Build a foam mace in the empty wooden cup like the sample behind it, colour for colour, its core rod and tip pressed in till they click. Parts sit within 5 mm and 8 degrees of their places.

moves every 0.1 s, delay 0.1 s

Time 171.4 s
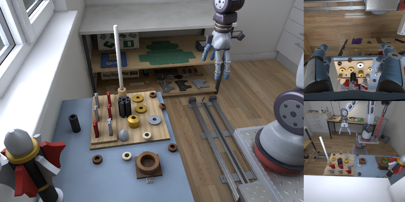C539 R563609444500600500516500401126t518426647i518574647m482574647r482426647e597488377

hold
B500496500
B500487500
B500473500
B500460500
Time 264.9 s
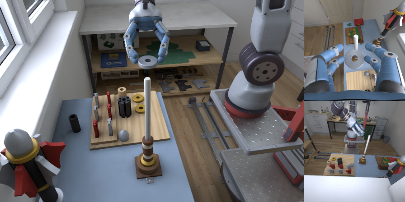C539 R496566385506563423400500493053t518465647i518535647m482535647r482465647e578489424

R499492483
R500498491
Rr500501500
Rm500499499
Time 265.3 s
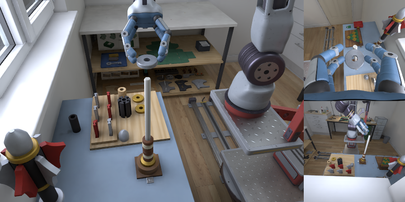C539 R496563379505563423400500494053t518465647i518535647m482535647r482466647e580488423

hold
hold
hold
hold
R501500488
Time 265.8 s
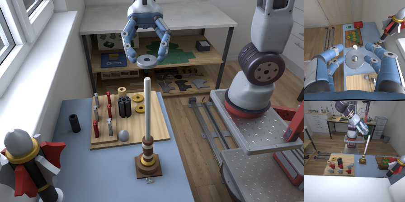C539 R496563379505563422400500494053t518465647i518535647m482534646r482466647e580488423

R501501476501500500500
R501503472
R501504476501500500500
R501506483501500500500
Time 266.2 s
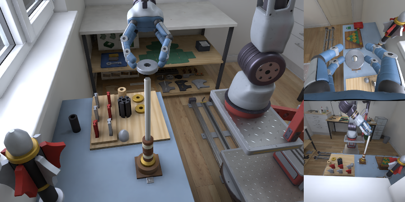C539 R496563371505564423400500494053t518465647i518535647m482534646r482466647e581488422

R501507490
R500508496
R500508499
R499511500r500500499
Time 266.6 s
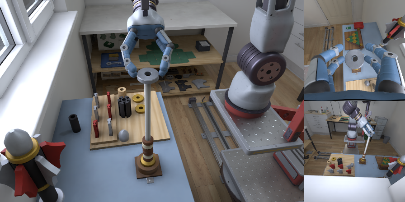C539 R497566366505564424400500494053t518465647i518535647m482534646r482466647e580488421

R500516500
R500527500499500500500
R500539501498500500500m500500501r500500501
R499549501497500500500r500500501
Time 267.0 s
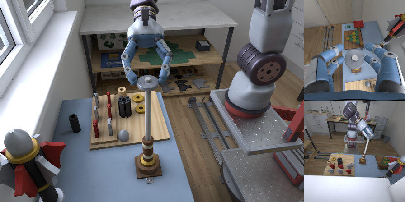C539 R496573366505564423400500494053t518465647i518535647m482534646r482465646e576489421

R500553501
R500556500m500500499
R500556500
R499556500
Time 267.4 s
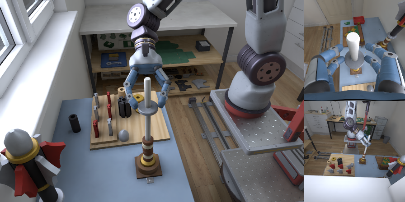C539 R496595366505562421400500494053t518465647i518535647m482535647r482465647e562492420

R500553500
R500544500
R500533500m500499500
R500521500
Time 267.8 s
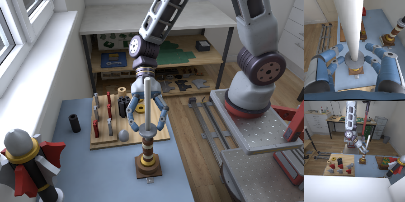C539 R496617366505562421400500493053t518465647i518535647m482535646r482465647e545500419

R500513500
R500505500
Rm500499501
Rr500501500
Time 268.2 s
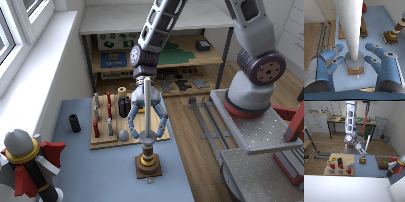C539 R496623366505562421400500494053t518465647i518535647m482535646r482465647e540503418

R500500500
Rt500499500m500499500r500501499
Rt500496500i500504500m500503499r500497499
R500501500t500493500i500507500m500507499r500493499
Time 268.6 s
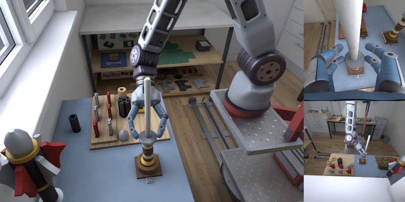C539 R496623366505562422400500494053t518465647i518535647m482535647r482465647e540503418

R500499503r500493500
R500495507
R499488515r500499501
R498482523
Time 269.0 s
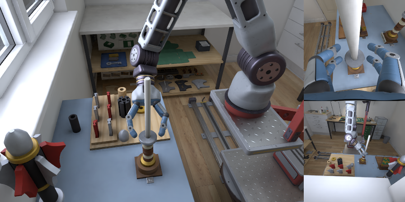C539 R496623367505562422400500494066t518459647i518541647m482541646r482458646e541502419

R492481528
R483485528
R470495527500501500500
R461503526500502500500
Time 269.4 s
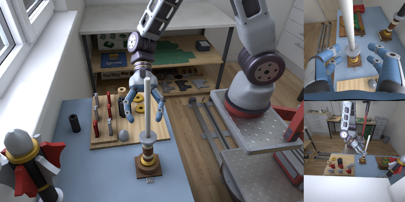C539 R492616378505562422400500494067t518459647i518541647m482542646r482458647e544500425

R455510524499502500500
R453514523499502500500
R453517522499502500500
R453517521499503500500
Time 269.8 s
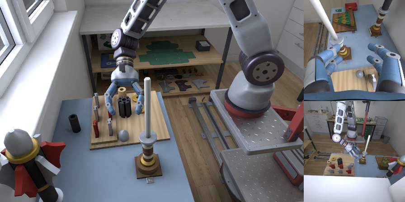C539 R475619389503561421400500496067t518459647i518541647m482542646r482458647e533508430

R453517520499503500500
R453517521499503500500
R453516521
R452514520500502501500
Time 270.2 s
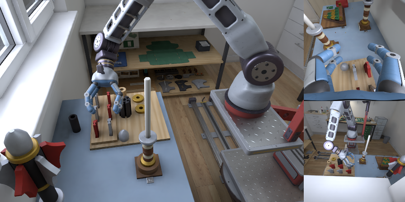C539 R457625396501560420400501499067t518459647i518541647m482542646r482459647e519521436

R451512519
R451511518501502501500
R453510516
R459508513501501500500
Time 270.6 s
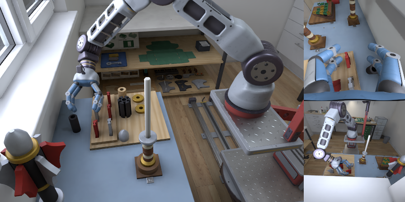C539 R434631406499560420400500501067t518459647i518541647m482542646r482459647e508536441

R469508509501501500500
R480507505
R491505503
R497503501
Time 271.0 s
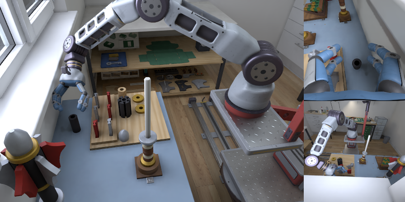C539 R421634410499561421400501502067t518459647i518541647m482542646r482459647e501549442

hold
hold
hold
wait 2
R499508502t500502500i500498500m500498501r500502500
